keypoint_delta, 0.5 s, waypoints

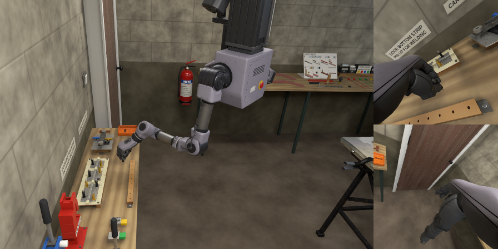R 196 676 2037, 0 100 0, -78 0 62, 96, tips 15 -12 123, 26 105 124, 5 106 125, -16 106 122, -40 102 103. L -308 961 1393, -12 99 -4, 95 12 29, 0, tips 16 -41 123, 21 -59 126, 5 -49 123, -12 -41 58, -27 -38 53. Base. Camera 1892, 3 46 89, 100 -5 0

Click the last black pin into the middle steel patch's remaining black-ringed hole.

R500500500500500500500500500 L434498423501500500501500500t504472485i498523490m500509495r500499499l500499499 B500500500
